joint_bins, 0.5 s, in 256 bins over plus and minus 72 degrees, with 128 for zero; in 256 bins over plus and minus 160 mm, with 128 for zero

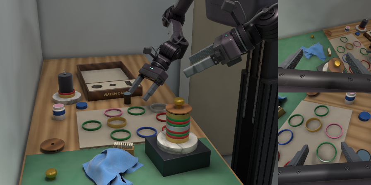R joints 3 43 -64 118 32 -51 -148, 420 -87 82, 71 15 -69, 21 -98 0, 82. L joints -20 47 43 122 -74 2 -123, 458 333 322, 67 -51 -54, -61 -79 -1, 110. Torso joints 822. Base. Camera 922 1054 587, -37 -85 -37, -91 40 0

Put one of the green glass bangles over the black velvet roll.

128 127 127 123 128 131 129 190 128 128 128 128 128 128 128 255 128 128 128 128
